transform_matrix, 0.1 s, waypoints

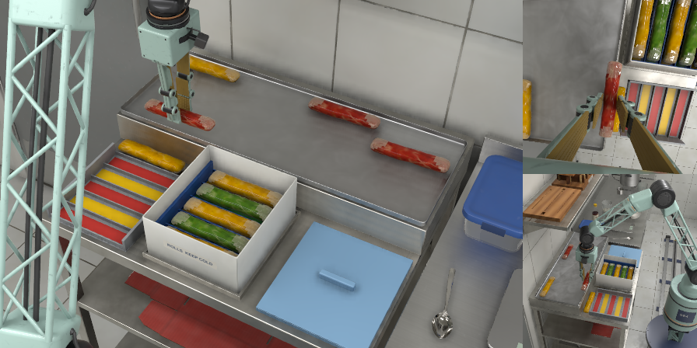R 245 -710 166, -1 -1 -100, -1 100 -1, 34. Base. Camera -560 349 1209, 35 -63 -69, -88 -48 0
matrix: -1.000 -0.006 -0.006 0.245 -0.006 1.000 -0.013 -0.710 0.006 -0.013 -1.000 0.166; gripper: 0.034
base: 0.000 0.000 0.000

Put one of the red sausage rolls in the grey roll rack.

matrix: -1.000 -0.009 0.001 0.282 -0.009 1.000 0.000 -0.652 -0.001 0.000 -1.000 0.163; gripper: 0.033
